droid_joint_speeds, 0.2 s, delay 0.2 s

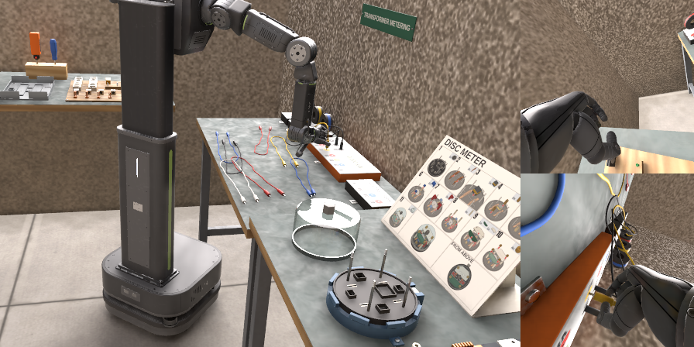R joints 26 76 -117 77 109 75 -71, 277 -596 64, 58 -72 -39, 80 60 8, 1, tips 14 29 90, 16 47 92, 5 38 52, -9 36 47, -19 35 43. L joints 18 115 -31 135 74 -33 40, 394 346 350, 0 0 -100, -99 17 0, 11, tips 15 -23 91, 14 -56 92, 5 -37 63, -9 -34 56, -18 -33 50. Torso joints 866. Base. Camera -1530 -1152 731, 83 39 -40, 46 -89 8

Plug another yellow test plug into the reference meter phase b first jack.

[-0.26, -0.19, 0.19, -0.38, -0.12, 0.10, 0.58, 1.00, 0.008, 0.027, -0.025, 0.011, -0.024, -0.025, 0.000, 0.000, 0.000, 0.000, 0.000, 0.000, 0.000, 0.000, 0.000, -0.01, -0.01, 0.01, 0.00, -0.01, -0.01, 0.01, 0.86, 0.000, 0.000, 0.000, 0.000, 0.000, 0.000, 0.000, 0.000, 0.000, 0.000, 0.000, 0.000, 0.000, 0.000, 0.000, 0.001, 0.000, 0.000, 0.00]
